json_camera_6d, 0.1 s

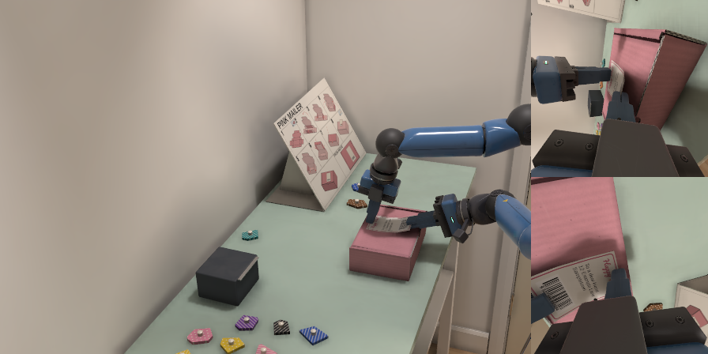R 279 106 1698, -13 84 52, -91 -31 26, 0. L 378 117 1656, -84 21 50, 39 87 29, 0. Base. Camera 964, -6 -89 -45
{"right": {"position": [0.279, 0.106, 1.698], "rotation": [-0.383, 0.443, -0.810, -0.914, -0.308, 0.264], "gripper": 0.000}, "left": {"position": [0.378, 0.117, 1.656], "rotation": [0.374, -0.442, 0.815, 0.394, 0.871, 0.292], "gripper": 0.000}, "base": [0.000, 0.000, 0.000]}

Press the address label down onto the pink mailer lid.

{"right": {"position": [0.279, 0.109, 1.701], "rotation": [-0.383, 0.441, -0.811, -0.914, -0.308, 0.265], "gripper": 0.000}, "left": {"position": [0.378, 0.117, 1.656], "rotation": [0.374, -0.441, 0.816, 0.396, 0.872, 0.289], "gripper": 0.009}, "base": [0.000, 0.000, 0.000]}
